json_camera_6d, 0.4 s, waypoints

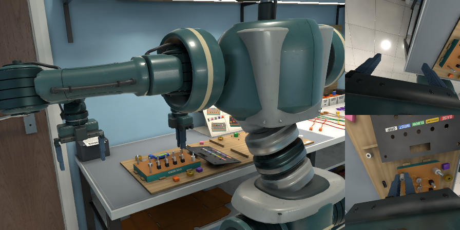R 35 116 1120, 6 97 24, 51 18 -84, 13. L -272 139 866, 6 97 24, 88 -17 45, 110. Base. Camera 448, -6 -97 -24
{"right": {"position": [0.035, 0.116, 1.120], "rotation": [0.856, -0.172, 0.488, 0.515, 0.177, -0.839], "gripper": 0.013}, "left": {"position": [-0.272, 0.139, 0.866], "rotation": [-0.478, -0.179, 0.860, 0.876, -0.169, 0.452], "gripper": 0.110}, "base": [0.000, 0.000, 0.000]}

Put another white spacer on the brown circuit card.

{"right": {"position": [0.036, 0.133, 1.124], "rotation": [0.860, -0.170, 0.481, 0.508, 0.184, -0.842], "gripper": 0.000}, "left": {"position": [-0.272, 0.139, 0.866], "rotation": [-0.479, -0.181, 0.859, 0.876, -0.162, 0.455], "gripper": 0.110}, "base": [0.000, 0.000, 0.000]}
